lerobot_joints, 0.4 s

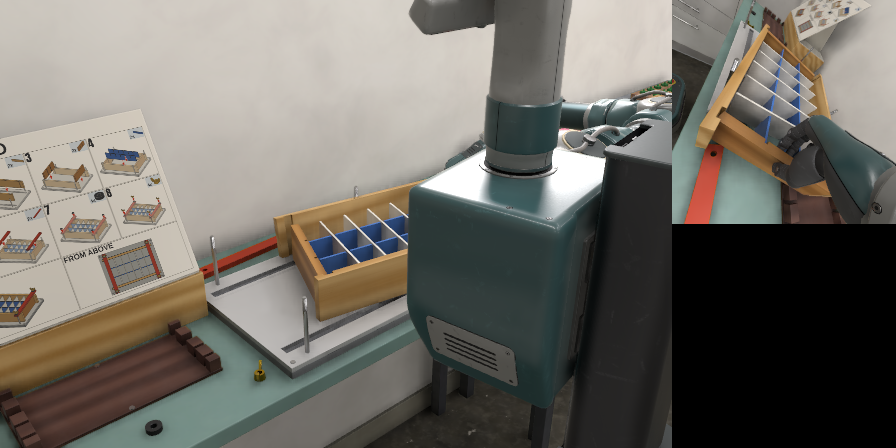R joints 111 97 -118 84 124 -69 -77, 401 -506 71, 3 -1 -100, 58 82 1, 11, tips 16 33 125, 22 59 126, 3 60 125, -10 40 66, -22 39 60. Torso joints 649. Base. Camera -253 630 660, 60 -67 -43, -76 -65 -3
{"j1.pos": 110.7, "j2.pos": 97.2, "j3.pos": -117.6, "j4.pos": 83.9, "j5.pos": 124.1, "j6.pos": -68.8, "j7.pos": -77.1, "grip.pos": 12, "thumb_x.pos": 15.8, "thumb_y.pos": 33.5, "thumb_z.pos": 124.8, "index_x.pos": 22.4, "index_y.pos": 59.2, "index_z.pos": 126.1, "middle_x.pos": 3.5, "middle_y.pos": 59.9, "middle_z.pos": 124.6, "ring_x.pos": -9.9, "ring_y.pos": 40.0, "ring_z.pos": 66.3, "little_x.pos": -21.6, "little_y.pos": 39.3, "little_z.pos": 59.8, "t1.pos": 648.8, "forward.pos": 0.0, "left.pos": 0.0, "turn_left.pos": 0.0}

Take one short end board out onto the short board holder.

{"j1.pos": 110.8, "j2.pos": 98.0, "j3.pos": -116.0, "j4.pos": 83.5, "j5.pos": 122.6, "j6.pos": -68.6, "j7.pos": -73.9, "grip.pos": 0, "thumb_x.pos": 17.2, "thumb_y.pos": 50.0, "thumb_z.pos": 119.2, "index_x.pos": 21.2, "index_y.pos": 48.5, "index_z.pos": 122.3, "middle_x.pos": 3.9, "middle_y.pos": 55.6, "middle_z.pos": 122.9, "ring_x.pos": -9.9, "ring_y.pos": 40.0, "ring_z.pos": 66.4, "little_x.pos": -21.4, "little_y.pos": 39.3, "little_z.pos": 59.9, "t1.pos": 648.9, "forward.pos": 0.0, "left.pos": 0.0, "turn_left.pos": 0.0}
